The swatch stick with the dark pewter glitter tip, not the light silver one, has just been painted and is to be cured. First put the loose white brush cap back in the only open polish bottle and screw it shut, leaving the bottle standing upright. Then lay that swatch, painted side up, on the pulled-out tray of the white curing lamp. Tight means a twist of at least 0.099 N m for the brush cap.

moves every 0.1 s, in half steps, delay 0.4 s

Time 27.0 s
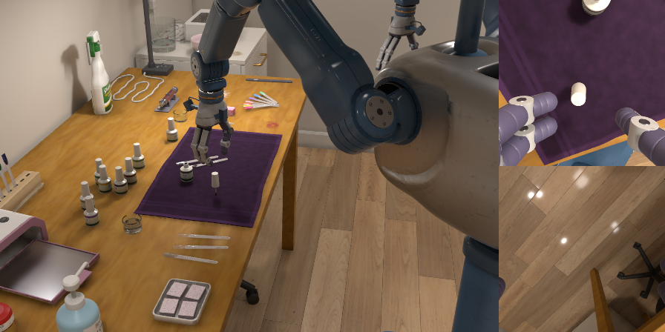C529 R617648682499600500416499446126t500425646i512574647m488574647e645561606 L479666568500600501562499579044t500533645i512473646m488473646e509548515

Lt500499501i500497501m500497501
Li500497501m500497501
hold
L501502496t500499500i500500501m500500501
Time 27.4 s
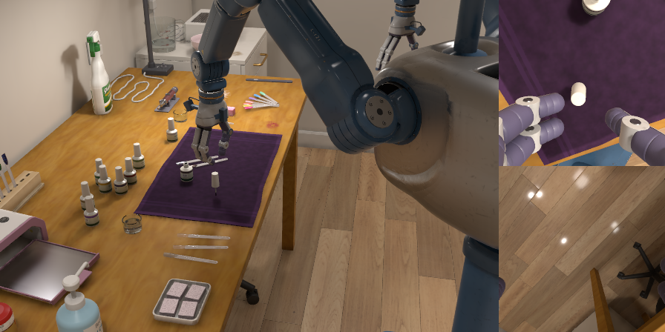C529 R617648682499600500416499446126t500425646i512574647m488574647e645561606 L479666568500600500562500579034t500528645i512477646m488477646e510548515

L503518495t500495499i500504500m500504500
L504536493t500499500i500501500m500501500
L503550493
L501554496t500501500i500499500m500499500
L501548496
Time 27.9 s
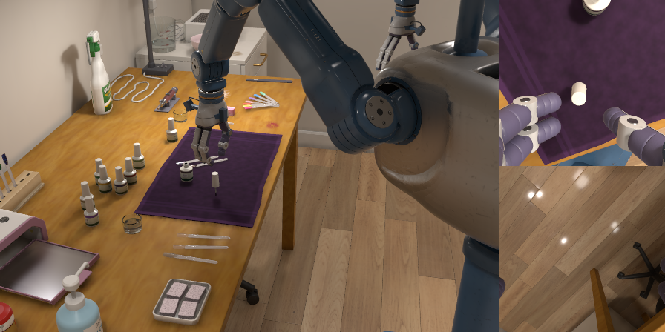C529 R617648682499600500416499446126t500425646i512574647m488574647e645561606 L479666568500600501562499579034t500526645i512475647m488475647e509548516

L501534496
L501516494
hold
hold
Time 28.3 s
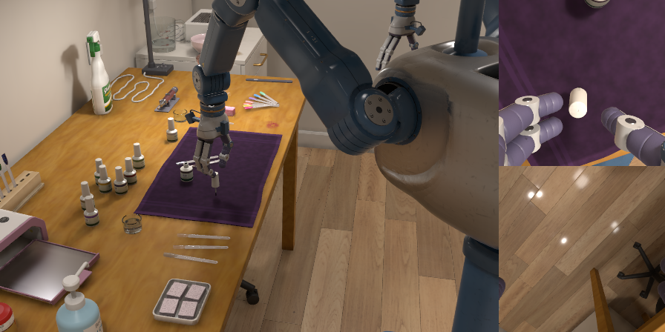C529 R617648682499600500416499446126t500425646i512574647m488574647e645561606 L480677568500600500562500579032t500525645i512476647m488476647e507554521

L499498496
hold
Lt500496500i500505500m500505500
hold
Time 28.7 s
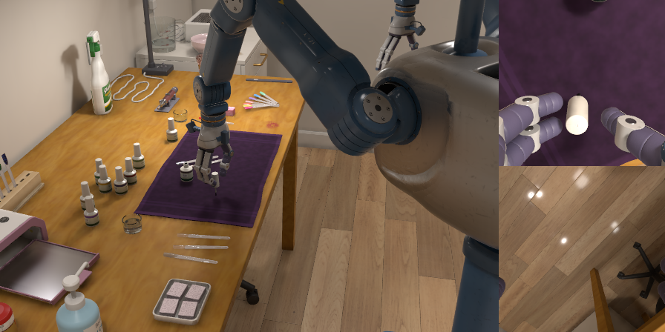C529 R617648682499600500416499446126t500425646i512574647m488574647e645561606 L480680568500600500562499579032t500525645i512476647m488476647e506555522

Lt500496500i500505500m500505500
Lt500496500i500505500m500505500
Lt500496500i500505500m500505500
Lt500496501i500505500m500505500
Lt500496501i500505500m500505500
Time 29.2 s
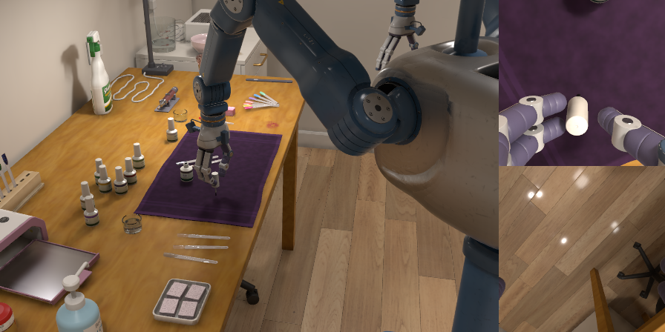C529 R617648682499600500416499446126t500425646i512574647m488574647e645561606 L480680568500600500562499579025t500522645i512480647m488480647e506556522

Lt500495500i500505500m500505500
Lt500494500i500505500m500505500
Lt500499500i500506500m500501500
Lt500492496i500506497m500506497
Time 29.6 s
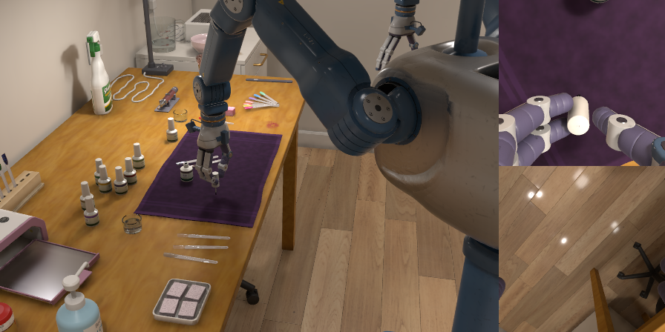C529 R617648682499600500416499446126t500425646i512574647m488574647e645561606 L480680568500600500562499579015t500517646i512485647m488485647e506555522

Lt500480490i500514493m500515493
Lt500472484i500520489m500521489
Lm500520490
Li500521490m500521490
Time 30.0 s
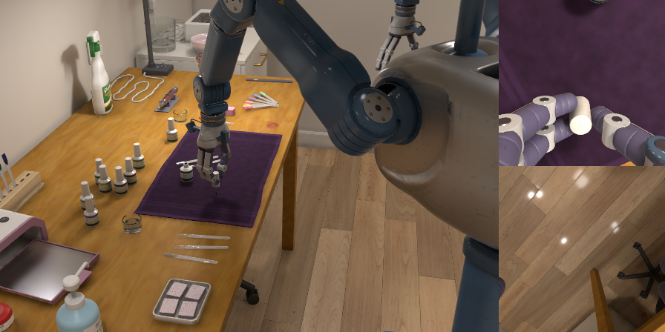C529 R617648682499600500416499446126t500425646i512574647m488574647e645561606 L480680568500600500562499579009t500515646i512489647m488488647e506555522

Li500521489
Lt500474486i500522489
Lt500474485m500522489
Lt500473485i500523488
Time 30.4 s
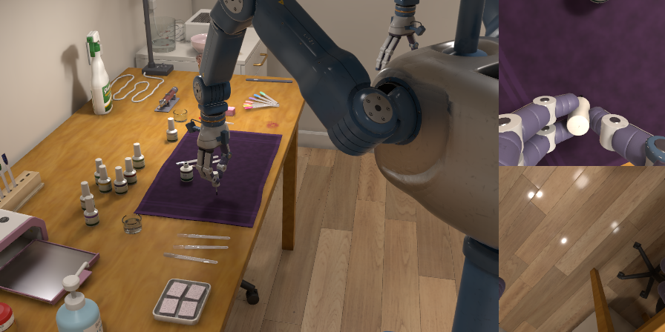C529 R617648682499600500416499446126t500425646i512574647m488574647e645561606 L480680568500600500562499579006t500512644i512489646m488489646e506555522

L501496496t500473484m500523489
L501486496t500472484
L501474496500496502500
L501466496500482502500
L501464494500466500500
L499464494500446500500
L497464497500428500500
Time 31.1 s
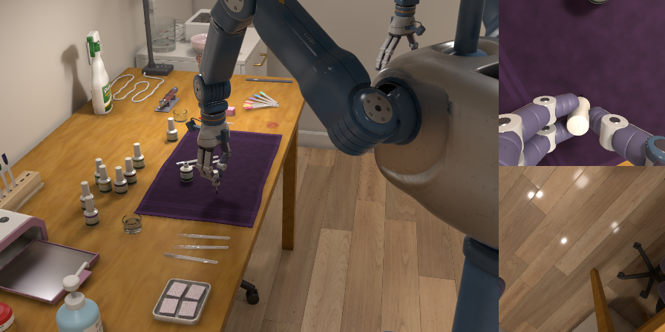C529 R617648682499600500416499446126t500425646i512574647m488574647e645561606 L480679568500600500562499579005t500512644i512489646m488489646e506555522

L497466497500422500500
L499468496500426500500
L499472496500438500500
L499478496500456500500
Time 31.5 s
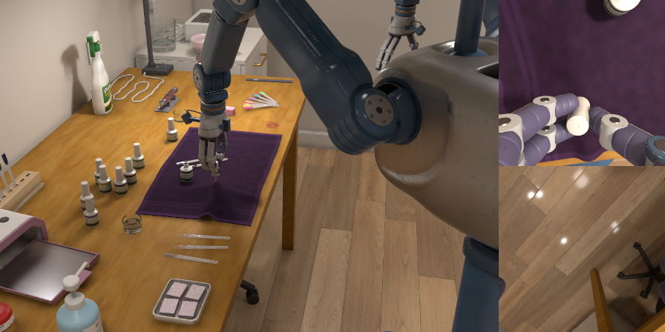C529 R617648682499600500416499446126t500425646i512574647m488574647e645561606 L480671568500600501529499596005t500512644i512489646m488489646e508550518

L499486496500476500500
hold
hold
hold
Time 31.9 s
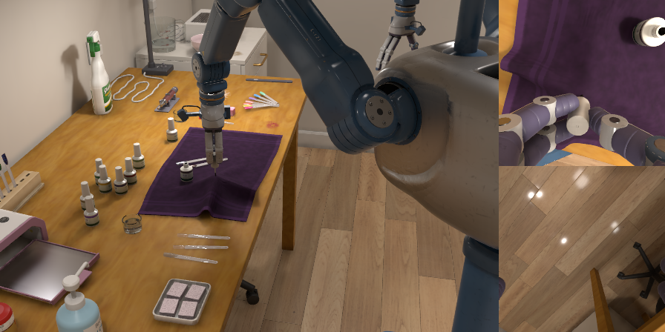C529 R617648682499600500416499446126t500425646i512574647m488574647e645561606 L479666568500600501486499599005t500512644i512489646m488489646e510547515

hold
L501496494500510500500t500473484i500524487m500523488
L501492494500524500500
L501488496500540500500
L503488495499550502500
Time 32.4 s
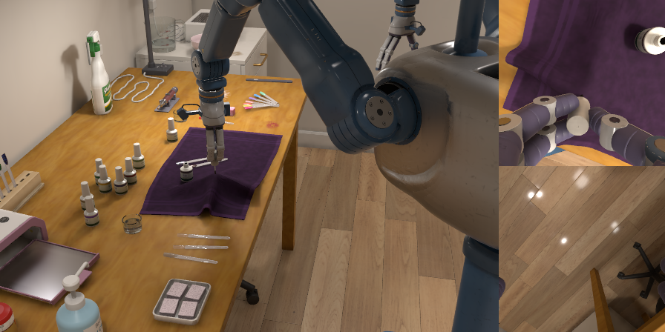C529 R617648682499600500416499446126t500425646i512574647m488574647e645561606 L479665568500600501483499599005t500512644i512489646m488489646e510547515

L503488495499556502500
L503488495500554500500
L501488496500546500500
L501490494500532500500
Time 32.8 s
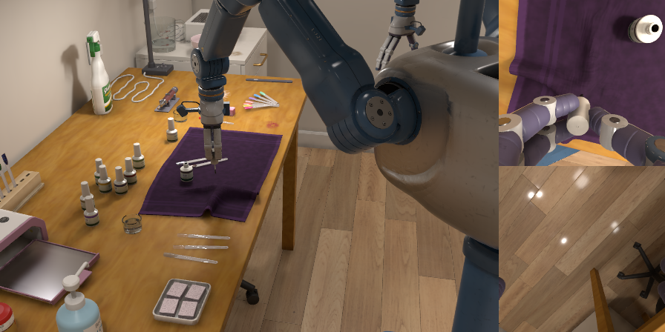C529 R617648682499600500416499446126t500425646i512574647m488574647e645561606 L479664568500600501503499600005t500512644i512490646m488490646e510547514

L501492494500518500500
L501496496
hold
hold
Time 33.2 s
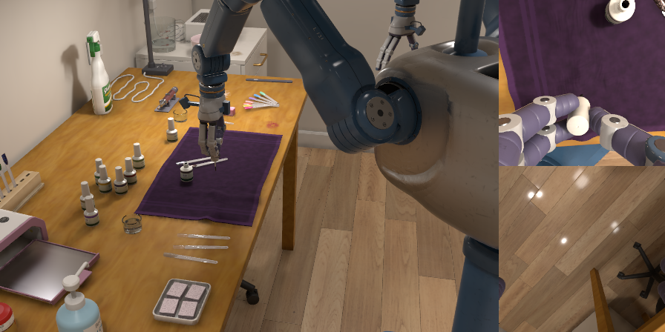C529 R617648682499600500416499446126t500425646i512574647m488574647e645561606 L480662568500600500538500593005t500512644i512490646m488490646e511545514

L493498504500492500500
L484500510498482500500
L477502518499472502500
L472502523499464502500
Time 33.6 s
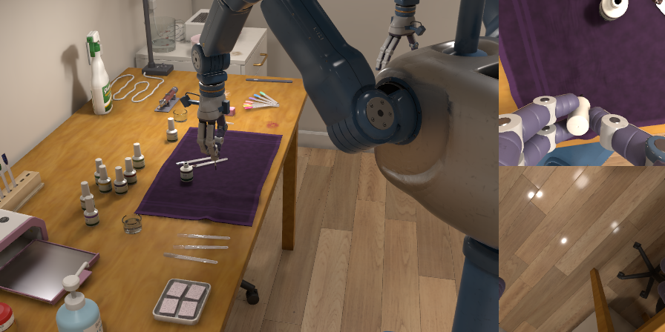C529 R617648682499600500416499446126t500425646i512574647m488574647e645561606 L480662568500600501542499591005t500512644i512490646m488490646e511545513

R505498495 L466502530499456502500
L463502533499452502500
L461502534499450502500
L463502533500450502500
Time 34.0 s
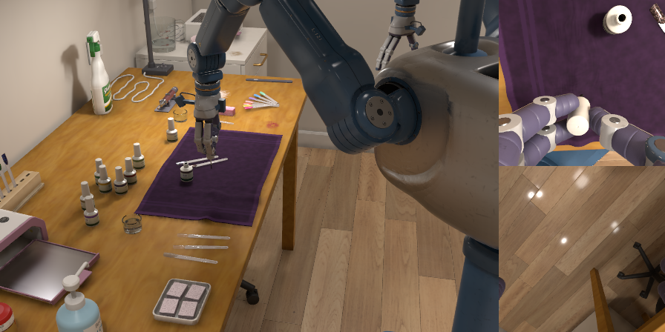C529 R617648682499600500416499446126t500425646i512574647m488574647e645561606 L475662572499600499526501597005t500512644i512490646m488490646e510548517

L466502530500454500500
L469502528498460500500
L474502522499468502500
L477500518500476502500
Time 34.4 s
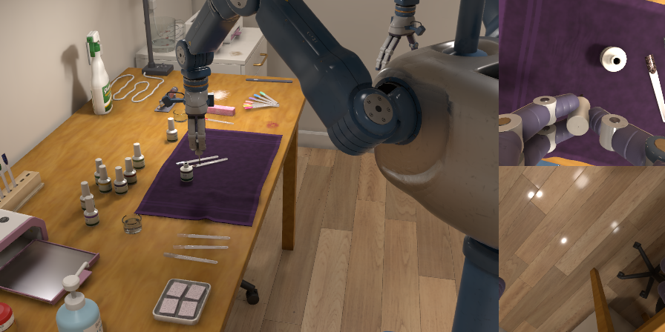C529 R617648682499600500416499446126t500425646i512574647m488574647e645561606 L467663580499600498491502600005t500512644i512490646m488490646e508555523

L482500512
L487500507500496500500
L494498501
hold
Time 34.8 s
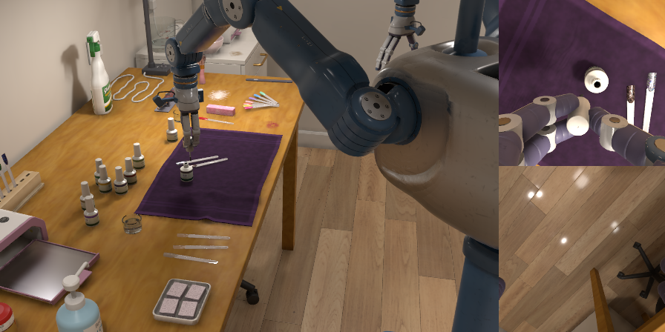C529 R617648682499600500416499446126t500425646i512574647m488574647e645561606 L461664586500600496468503595005t500512644i512490646m488490646e506562528

Lt500474485
hold
L501498496
L500506498
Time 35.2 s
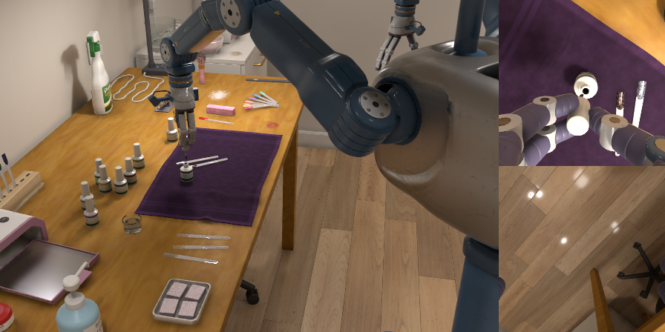C529 R617648682499600500416499446126t500425646i512574647m488574647e645561606 L459664587500600496466504594005t500512644i512490646m488490646e505565529

L500514500498500500500
L500518500
L500522500
L501526496500498500500
L501532494
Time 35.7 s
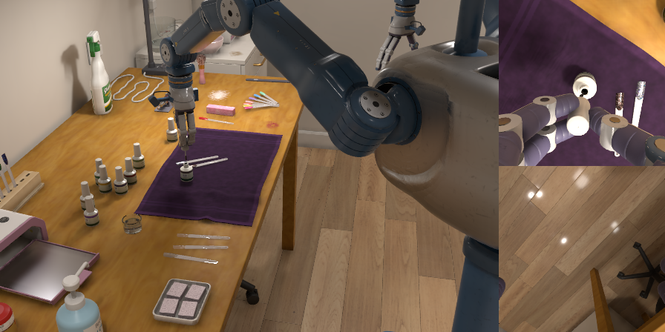C529 R617648682499600500416499446126t500425646i512574647m488574647e645561606 L459665588500600496466503594005t500512644i512490646m488490646e505565529

L501528494
L501524496
L501512496
hold
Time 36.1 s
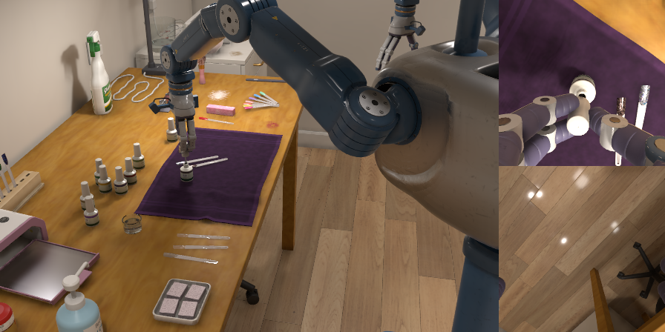C529 R617648682499600500416499446126t500425646i512574647m488574647e645561606 L459670588500600495466505594005t500512644i512490646m488490646e504569532

hold
hold
Li500525486m500524487
hold
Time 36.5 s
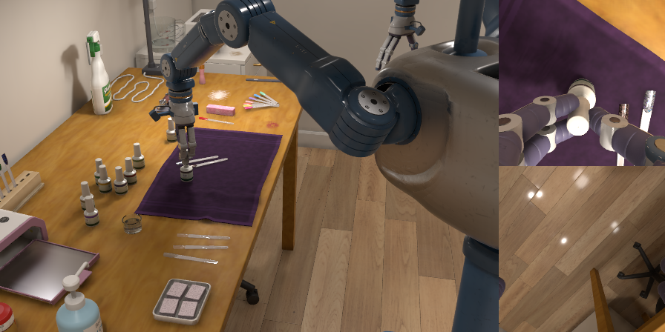C529 R617648682499600500416499446126t500425646i512574647m488574647e645561606 L459675589500600495466504594005t500512644i512490646m488490646e503572533

hold
L503498493
L503500493
L503502493
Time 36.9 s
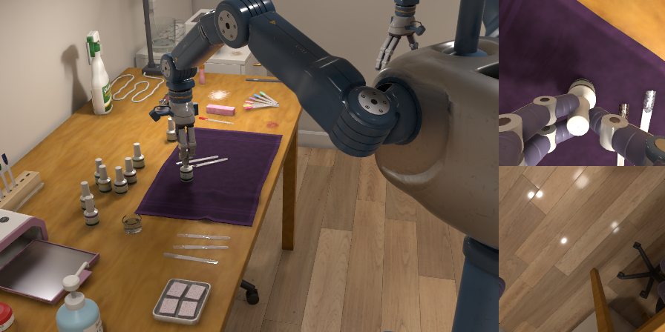C529 R617648682499600500416499446126t500425646i512574647m488574647e645561606 L459675589500600495466504594005t500512644i512490646m488490646e503572533

L503504495
L503506495
L503506495
hold
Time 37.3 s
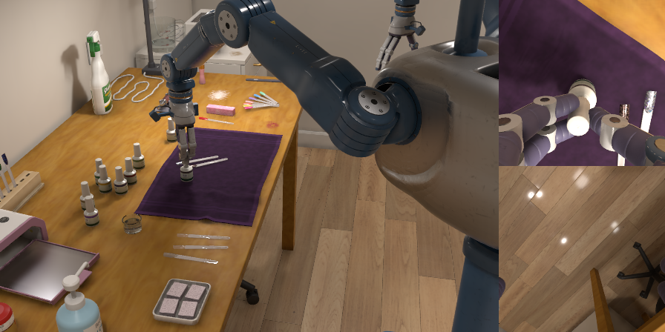C529 R617648682499600500416499446126t500425646i512574647m488574647e645561606 L459675588500600495466504594005t500512644i512490646m488490646e503572533

hold
hold
hold
L503500495500500500500
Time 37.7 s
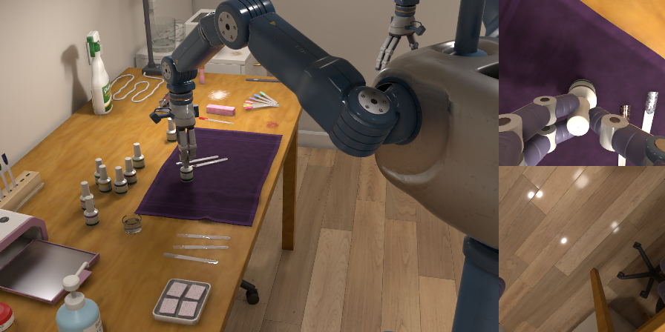C529 R617648682499600500416499446126t500425646i512574647m488574647e645561606 L459676589500600495466504594005t500512644i512490646m488490646e503573533

L503498493
L501492494
L498488492
hold
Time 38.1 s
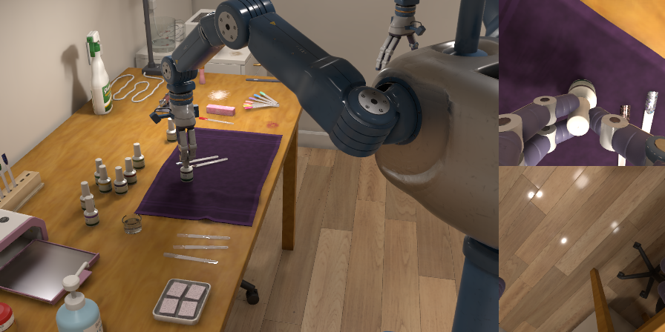C529 R617648682499600500416499446126t500425646i512574647m488574647e645561606 L459676589500600496466504594005t500512644i512490646m488490646e503573533

hold
hold
hold
hold
